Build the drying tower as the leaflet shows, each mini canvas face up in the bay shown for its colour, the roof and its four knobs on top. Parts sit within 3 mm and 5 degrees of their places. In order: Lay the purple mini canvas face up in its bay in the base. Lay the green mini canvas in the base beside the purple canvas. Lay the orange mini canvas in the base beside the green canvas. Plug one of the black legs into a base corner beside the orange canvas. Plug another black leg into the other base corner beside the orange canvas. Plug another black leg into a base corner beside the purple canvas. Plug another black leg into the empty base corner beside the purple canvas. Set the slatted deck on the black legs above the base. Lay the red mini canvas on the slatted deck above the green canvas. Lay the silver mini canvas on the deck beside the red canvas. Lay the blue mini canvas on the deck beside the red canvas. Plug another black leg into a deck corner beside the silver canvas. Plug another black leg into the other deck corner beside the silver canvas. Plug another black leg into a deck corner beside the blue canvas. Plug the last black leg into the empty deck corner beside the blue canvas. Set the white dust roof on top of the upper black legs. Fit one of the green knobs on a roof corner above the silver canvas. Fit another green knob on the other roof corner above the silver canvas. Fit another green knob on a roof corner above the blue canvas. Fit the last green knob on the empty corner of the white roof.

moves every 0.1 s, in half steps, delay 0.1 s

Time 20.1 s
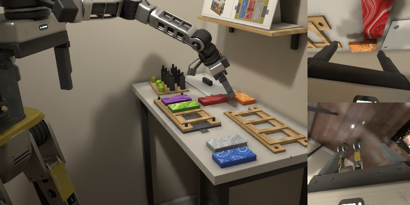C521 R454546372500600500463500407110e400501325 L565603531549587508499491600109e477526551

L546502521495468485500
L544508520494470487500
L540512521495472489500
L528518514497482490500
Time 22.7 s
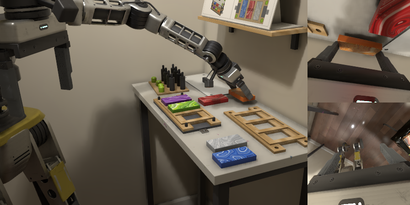C521 R454546372500600500463500407110e400501325 L578608537558580518471499596101e485532540

L462472466498536501500
L459484463498536501500
L459492463500538500500
L461494464500538500500
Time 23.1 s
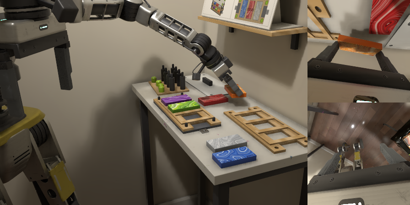C521 R454546372500600500463500407110e400501325 L570603530560580502497499600101e477527550

L461496464500536500500
L461498464500536500500
L462498466498538501500
L461496468498538501500
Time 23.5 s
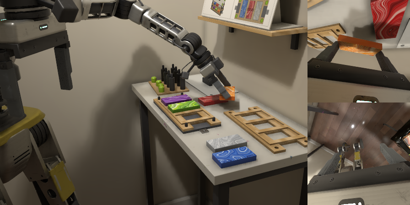C521 R454546371500600500463500407110e400501325 L561602522559580485526499597101e471525556

L460496466500536500500
L460496466500536500500
L460496466500538500500
L461496468500538500500
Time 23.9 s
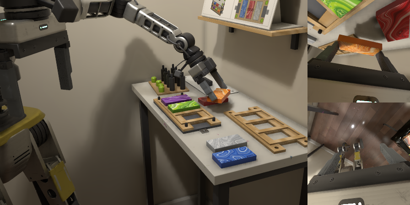C521 R454546371500600500463500407110e400501325 L552601515552580469552500586101e466524560

L458496467500538500500
L458498465500538500500
L456496468500536500500
L456496466500536500500
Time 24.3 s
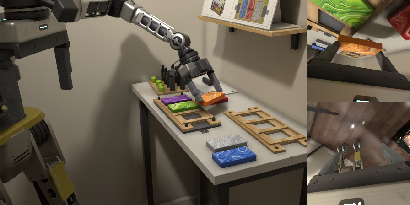C521 R454546372500600500463500407110e400501325 L543600507541579455574500567101e463524562

L453498464500538500500
L451500463500538500500
L452512467500536500500
L458524471501532502500
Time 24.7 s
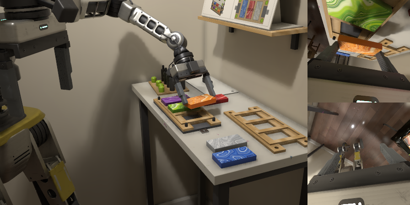C521 R454546371500600500463500407110e400501325 L532600499527579446590499544101e462524562

L475530481501520502500
L489530491500508500500
L497518497
L498506501
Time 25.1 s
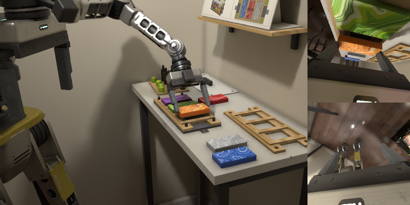C521 R454546371500600500463500407110e400501325 L527606496519580443595500532101e464526561

hold
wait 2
L502504499
L502506499501500502500
L500508500
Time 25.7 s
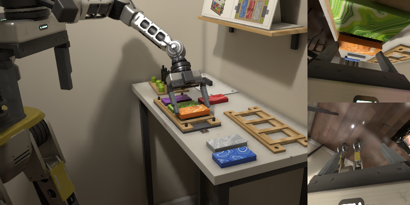C521 R454546372500600500463500407110e400501325 L527607496519580443595500532101e464526561

L500510500
L500510500
L500510500
hold
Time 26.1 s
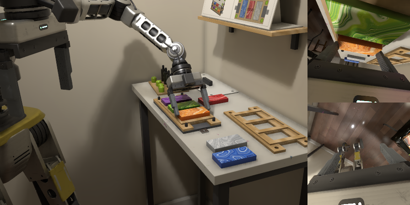C521 R454546372500600500463500407110e400501325 L527609496519580443595500532101e465527560

hold
hold
L500502500500500500510
L500500500500500500508
L500496500
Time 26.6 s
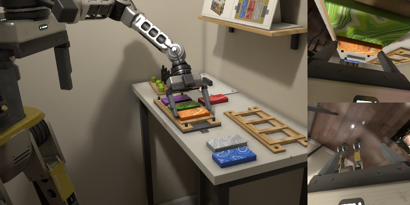C521 R454546372500600500463500407110e400501325 L527610496519580443595500532110e465527560

L502490499
L501482502
L498474507503502501500
L493468531509508501500
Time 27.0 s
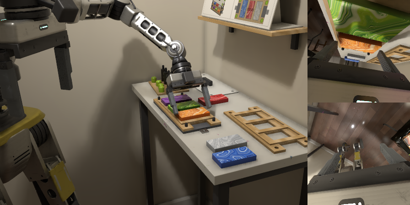C521 R454546371500600500463500407110e400501325 L527607496519580443595500532109e465526561

L489468558515512502500
L485474580519516500500
L481480594523518501481
L481484600526520502500
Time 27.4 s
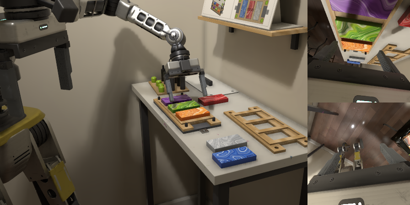C521 R454546372500600500463500407110e400501325 L525600510513587452598497522103e459523564

L481484600526520502480
L482484598526520502500
L482484598528520502481e478500509
L482482598528522502500e478502509
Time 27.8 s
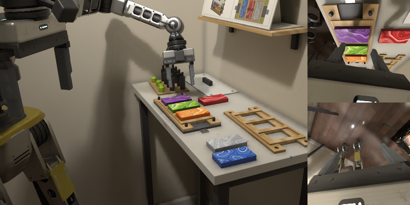C521 R454546372500600500463500407110e400501325 L521597530507594466600496508070e452521567

Re502502499 L482482598528520502481e477502507
L483482600528520502500
L483484600526520502500
L483490593522516504500
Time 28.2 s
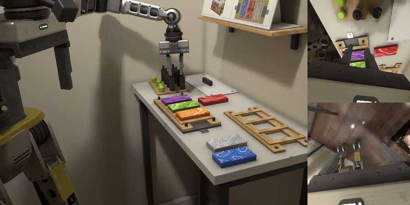C521 R454546372500600500463500407110e401502325 L517592555502599489599497489031e447521569

L486494582517512501500
L491506553511508501500
L495516525506504500500
L500512506
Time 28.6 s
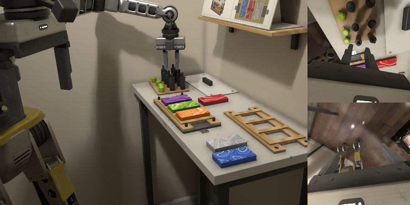C521 R454546372500600500463500407110e401502325 L514592570500600499598500480031e444520570

L501504502
hold
hold
L499510498
L499520496
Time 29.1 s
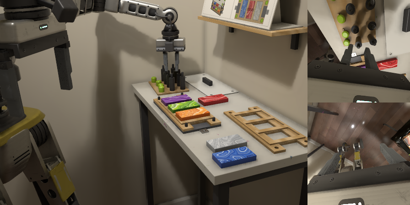C521 R454546372500600500463500407110e401502325 L514594570500600500598500480031e444520570

L499534498
L500546500
L500546500
L500538500
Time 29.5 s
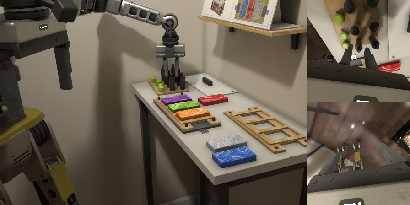C521 R454546371500600500463500407110e401502325 L514601570500600500598500480031e446520569

L500526500
L500514500
L500508500
hold
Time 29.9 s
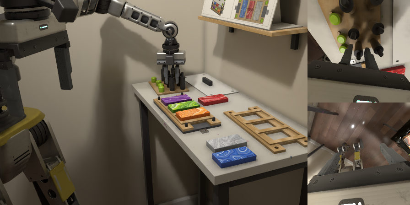C521 R454546372500600500463500407110e401502325 L514607570500600500598500480031e449521569

L500500500
L500498500500500500481
hold
L500500500
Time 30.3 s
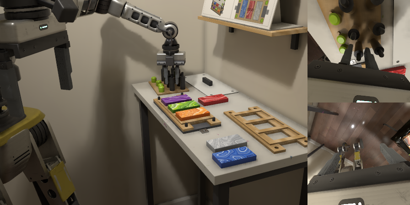C521 R454546372500600500463500407110e401502325 L514607570500600500598500480023e449521569

hold
L500498500
L499480498
L502462493500504500500
L510454472500512500500
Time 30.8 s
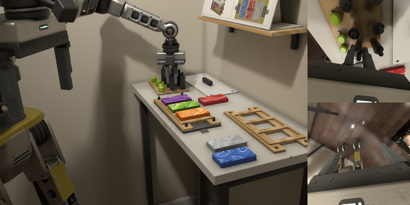C521 R454546372500600500463500407110e401502325 L514607570500600500598500480021e448521569

L520458443500520500500
L528474420501528502500
L533490406501532502500
L534498401500534500500
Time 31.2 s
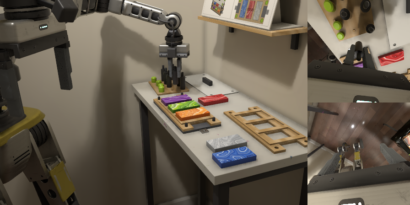C521 R454546372500600500463500407110e401502325 L518597559500600500594500466021e450521568

L535500403500536500500
L533500404498536501500
L533500406498536501500
Re500500500 L534500408499538498500e558500463
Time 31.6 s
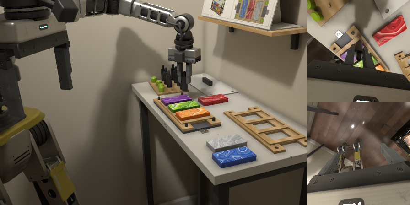C521 R454546372500600500463500407110e401502325 L525597537500600500581500442021e461523563

L532500408499538498500
L533496406500536500500
L533500404500534500500
L534500401500534500500
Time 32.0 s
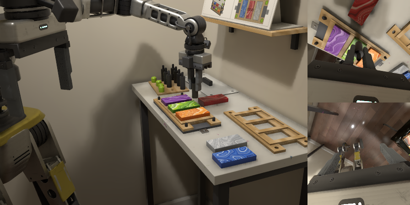C521 R454546372500600500463500407110e401502325 L533597516500600500561500421021e474523554

L534500401500534500500
L533504406500530500500
L529508418499524498500
L519516446499516498500
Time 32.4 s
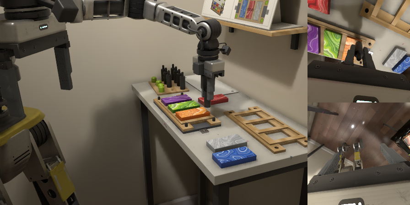C521 R454546371500600500463500407110e401502325 L540597494499600501539501408021e487525539

L509522474499508498500
L504516492
hold
hold
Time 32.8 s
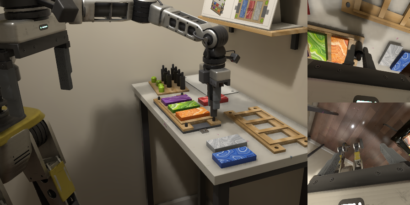C521 R454546372500600500463500407110e401502325 L543601486500600500532500405021e490527532

hold
L500500500
L500504500
L500508500
L500508500
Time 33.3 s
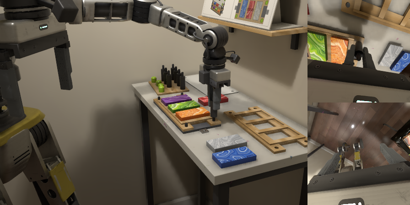C521 R454546372500600500463500407110e401502325 L543601486501600500532500405021e490527532

L500508500
L500510500
L500510500
L500508500
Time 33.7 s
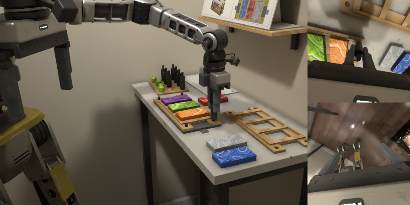C521 R454546372500600500463500407110e401502325 L543603486501600500532500405021e490528532

L500508500
L500508500
L500506500
L500504500
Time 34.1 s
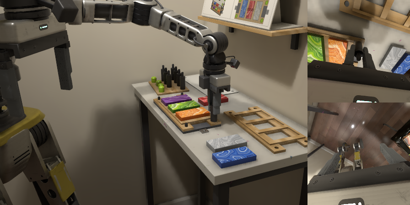C521 R454546371500600500463500407110e401502325 L543605486500600500532500405021e490529531

hold
hold
L500500500498500501510
L500498500498500501509
L500496500500500500500
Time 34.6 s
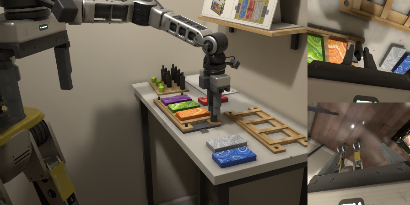C521 R454546372500600500463500407110e401502325 L543605486500600500532499405030e490529531

L500492500
L500480500
L500466500
L500448500
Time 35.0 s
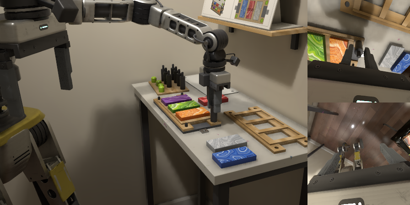C521 R454546372500600500463500407110e401502325 L543602486500600500532500405030e490528532

L498438507
L492450534
L488470562
L484488583
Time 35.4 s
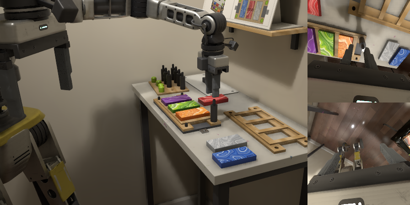C521 R454546371500600500463500407110e401502325 L542591492500600500532500405030e488524536

L479496594501500502503
L478500599
L479500601
L479500601
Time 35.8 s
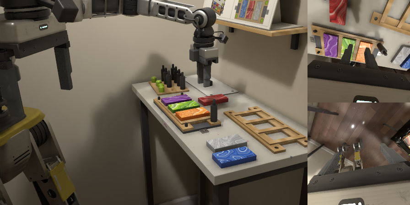C521 R454546372500600500463500407110e401502325 L538590512500600500532500405033e479523549

L478500599
L478500599
L480500598
L480500598
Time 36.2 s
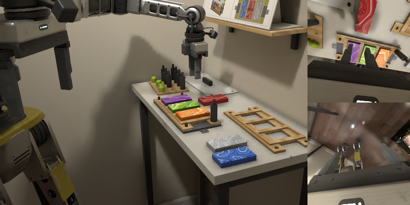C521 R454546371500600500463500407110e401502325 L533590535500600500532500405033e468522559

L478500599
L479500601
L480500598
L480504592
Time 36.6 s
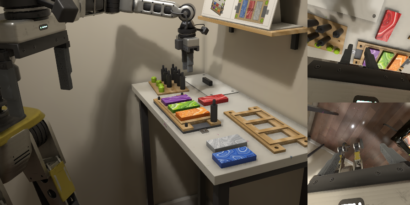C521 R454546372500600500463500407110e401502325 L528590557500600500532500405033e459522564

L482508583
L488516554
L495522525
L499514509
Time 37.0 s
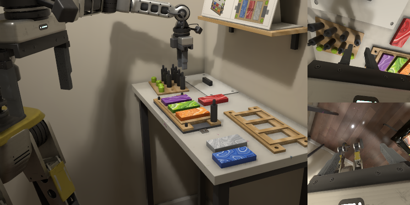C521 R454546372500600500463500407110e401502325 L525592572500600500532500405033e455521566

hold
L500500500
hold
L502502499
L502510499500502500500
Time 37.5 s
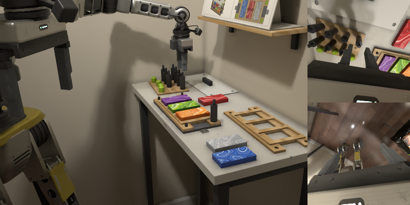C521 R454546372500600500463500407110e401502325 L525593573500600500532500405033e455521566

L500520500
L500534500
L500546500499500498500
L500546500
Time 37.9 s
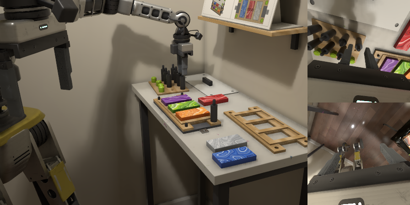C521 R454546372500600500463500407110e401502325 L525599573500600500531500405033e457522565

L500538500
L500526500
L500514500
L500506500
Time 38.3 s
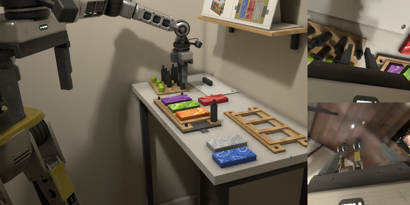C521 R454546372500600500463500407110e401502325 L525607573500600500531500405033e459524564

hold
hold
L500500500500500500480
hold
hold
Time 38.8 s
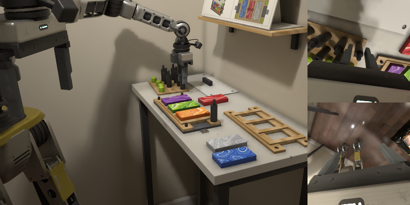C521 R454546372500600500463500407110e401502325 L525607573500600500531500405024e459524564

hold
L500496500
L499480498
L500462492500500500490
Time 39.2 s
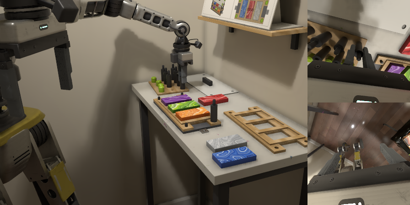C521 R454546372500600500463500407110e401502325 L525607573500600500531500405021e459524564

L498454467
L497458436
L495474411
L495490397
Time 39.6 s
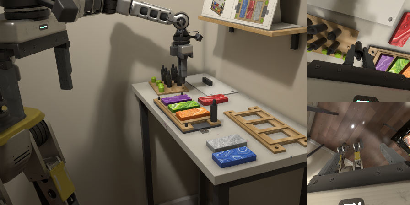C521 R454546372500600500463500407110e401502325 L525597563501600500532500405020e455522566

L496500392
L495500390
L495500390
Re501500502 L495500390e536500480
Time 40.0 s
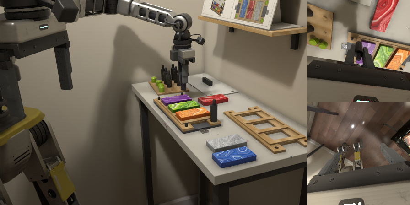C521 R454546372500600500463500407110e401502325 L523597539500600500532500405020e458522565

L496500392
L498496392
L493500391
L493500391
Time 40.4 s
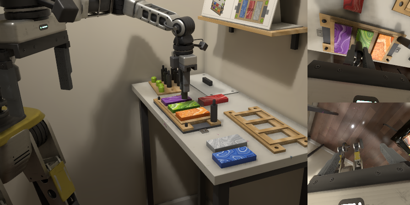C521 R454546372500600500463500407110e401502325 L522597514500600500531500405020e467523559

L494500393
L494500393
L495504397e555500441
L496508407e549502441
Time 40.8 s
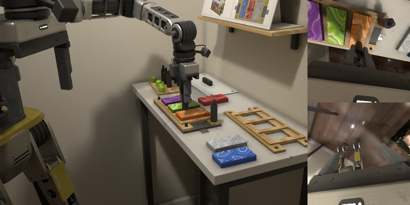C521 R454546372500600500463500407110e401502325 L521597490500600500531500405020e479524549

L497516438
L497524471
L500516492
hold
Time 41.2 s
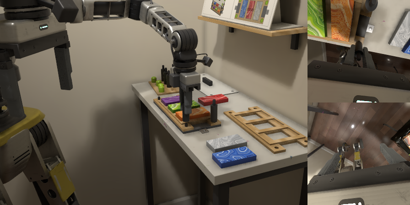C521 R454546372500600500463500407110e401502325 L520601479500600500532500405020e486526540

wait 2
L501502502
L501506502
L501508502
L501508502
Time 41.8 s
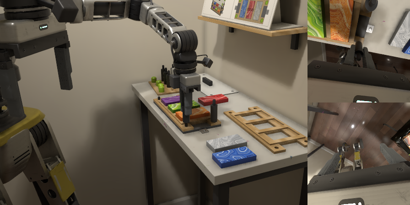C521 R454546372500600500463500407110e401502325 L520601479500600500531500405020e486526539

L500508500
L500508500
L500510500
L500510500
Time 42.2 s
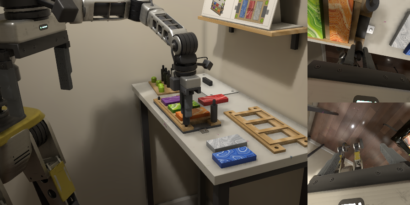C521 R454546371500600500463500407110e401502325 L520603479500600500531500405020e486527539

L500508500
L500508500
L500506500
hold
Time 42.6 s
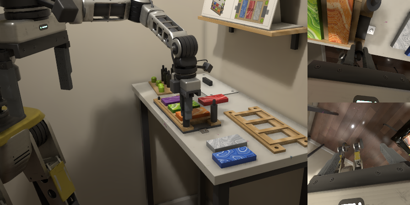C521 R454546371500600500463500407110e401502325 L520605479500600500532500405020e486527539

hold
L500500500500500500510
hold
L501496502
L501492502
